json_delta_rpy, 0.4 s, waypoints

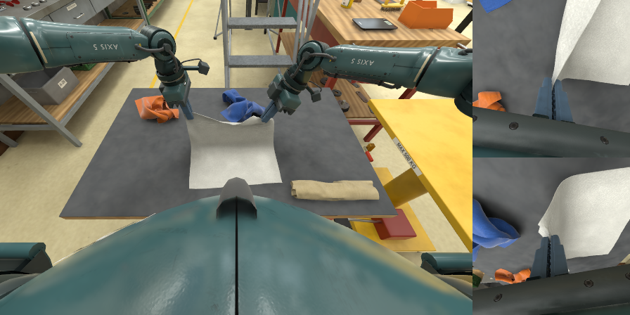R 540 -94 911, 0 43 -90, -99 -16 -7, 2. L 543 150 920, 1 -13 -99, -100 -2 -1, 2. Base. Head 0 54. Camera 102 0 1300, 58 0 -81, 0 -100 0

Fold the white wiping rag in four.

{"right": {"position": {"x": -22.7, "y": -2.5, "z": 1.6}, "rotation": {"roll": -0.1, "pitch": -3.1, "yaw": 1.9}, "grip": 0.00}, "left": {"position": {"x": -29.6, "y": -3.0, "z": -0.3}, "rotation": {"roll": 0.0, "pitch": -2.4, "yaw": 0.5}, "grip": 0.00}, "base": {"forward": 0.0, "left": -0.1, "turn_left": 0.0}}
